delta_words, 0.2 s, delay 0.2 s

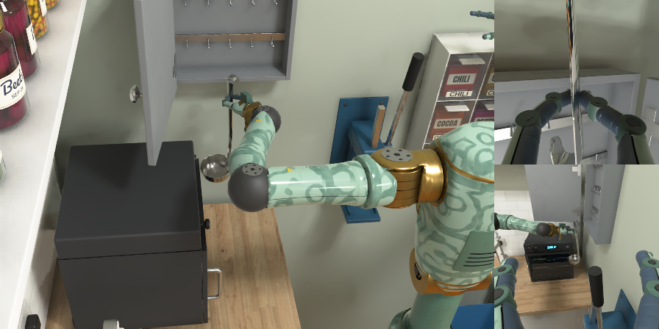R 529 557 1177, -100 7 1, 1 -8 100, 83, tips 0 -50 96, 0 49 97. L -12 767 1180, -45 22 86, -89 -4 -46, 0, tips 0 6 95, 0 -4 97. Camera 2128, 2 64 77, 100 -4 0

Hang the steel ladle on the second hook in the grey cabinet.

R right 0 tipaway 0 L left 27 up 40 away 11 tipnear 2 ccw 31 tipleft 3t500488493i500517490
